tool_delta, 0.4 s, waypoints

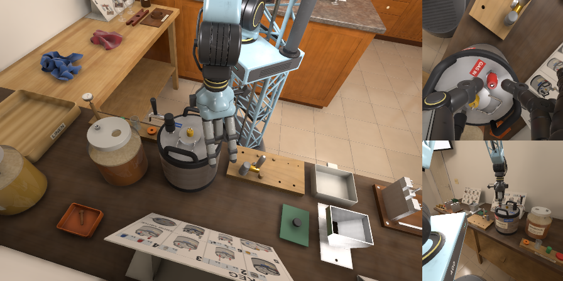R 34 506 427, 1 100 -1, 29 -1 -96, 29, tips 0 -28 175, 30 111 168, 0 25 177, -30 111 168. Base. Camera 763, 5 79 61, 100 -7 0

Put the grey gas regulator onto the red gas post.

R538516469502500482526t500485501i500513490m500515501r500514489 B501500500
